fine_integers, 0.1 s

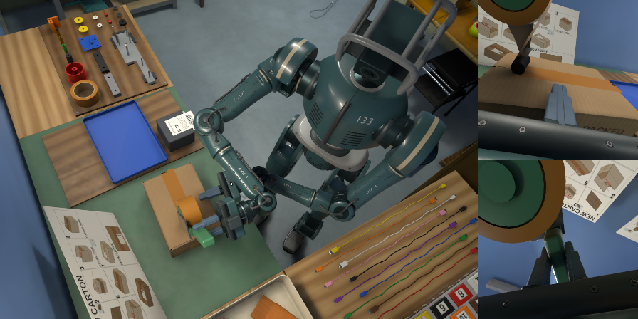R 598 -127 294, 89 -45 1, 37 71 -60, 22. L 450 -233 116, 84 -53 -11, -53 -85 0, 0. Base. Camera 840 64 1268, -44 -22 -87, -60 80 11
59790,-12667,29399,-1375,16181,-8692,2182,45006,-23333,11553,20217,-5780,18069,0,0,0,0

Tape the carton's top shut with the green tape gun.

61274,-10102,29009,-1196,16238,-8408,0,45232,-23016,10403,20598,-5880,17805,3,3,9,4
